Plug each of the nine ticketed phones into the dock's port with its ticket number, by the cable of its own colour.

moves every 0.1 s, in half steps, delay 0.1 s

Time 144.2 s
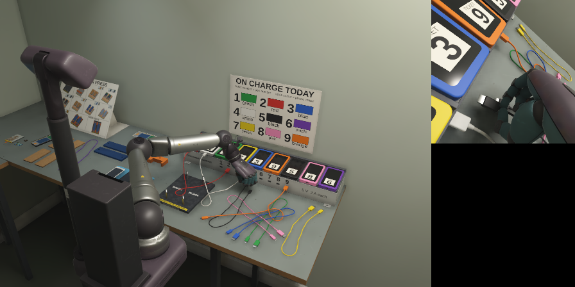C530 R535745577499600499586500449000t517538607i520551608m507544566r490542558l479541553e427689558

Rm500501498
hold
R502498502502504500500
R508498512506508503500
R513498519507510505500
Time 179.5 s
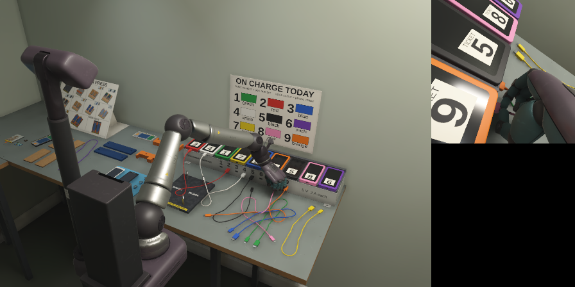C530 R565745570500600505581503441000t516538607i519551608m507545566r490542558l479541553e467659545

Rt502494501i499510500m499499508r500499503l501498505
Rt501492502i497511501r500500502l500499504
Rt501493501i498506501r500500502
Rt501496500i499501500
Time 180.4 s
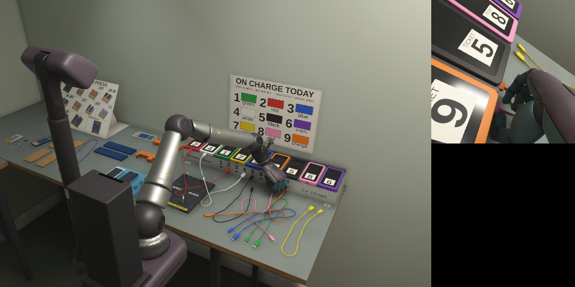C530 R565745570500600505581503441008t518530606i518562608m506543574r490541565l479539560e467659545

R500494498498494500500t500502500
R500486498494484499500t500502500
R508474489492482499500t500502500
R523464474492490499500
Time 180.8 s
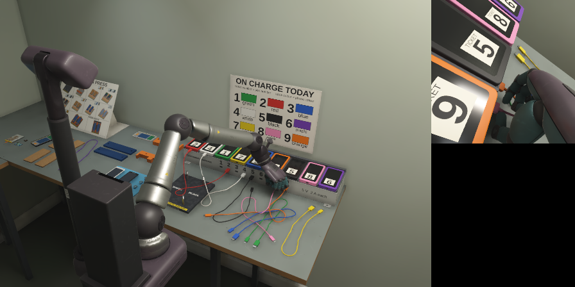C530 R565744570500600503585502447006t518531607i518562608m506543574r490540566l479539560e467657545

R547466452494504499500t500502499
R569478431498516500500t500501500
R584490416498522500500t500499500
R590498407500526500500t500499500
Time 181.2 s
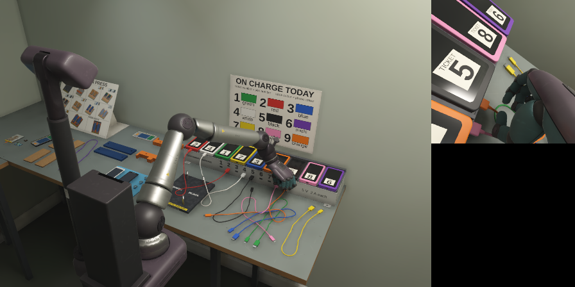C530 R575739560500600500582500442005t518533606i518562608m506543574r490540566l479539560e473657542

R588500408500528500500
R583502413500528500500
R572506426500522500500
R557518441500514500500
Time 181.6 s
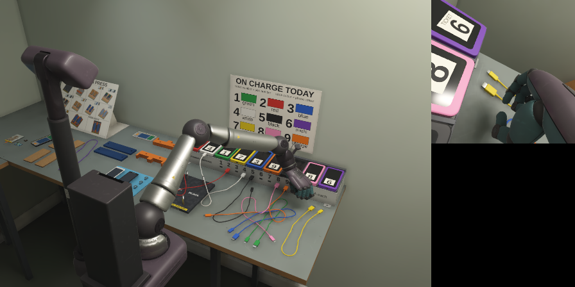C530 R590740545500600500571500430006t518532606i518562608m506543574r490540566l479539560e486662539

R538520460
R518516479
hold
hold
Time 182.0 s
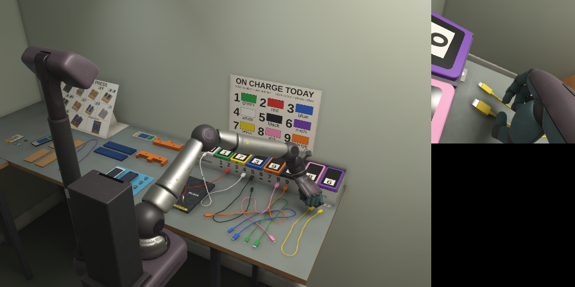C530 R595743540500600500569500428006t518532606i518562608m506543574r490540566l479539560e491665538

R498498498
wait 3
R498516498500502500500
R499534496500504500500
R499546496
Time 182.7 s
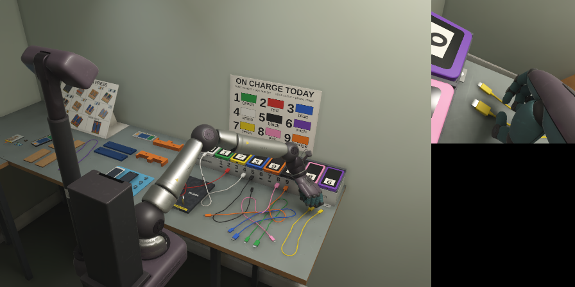C530 R595744540500600500569500428006t518532606i518562608m506543574r490540566l479539560e491666538

R498544498
R498534498
R498524498
R498512498
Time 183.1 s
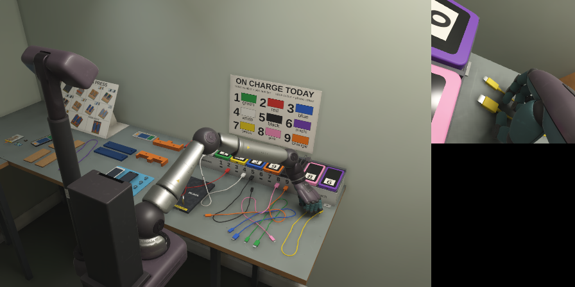C530 R595751540500600500568500427006t518532606i518562608m506543574r490540566l479539560e492669539

hold
hold
R498502500t500505500i501495500
hold
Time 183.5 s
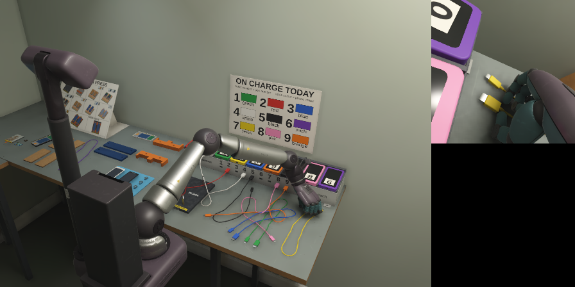C530 R595752540500600500568500427005t518532606i518562608m506543574r490540566l479539560e492670539

hold
Ri500495500
Ri500495500
Rt500501500i500495500
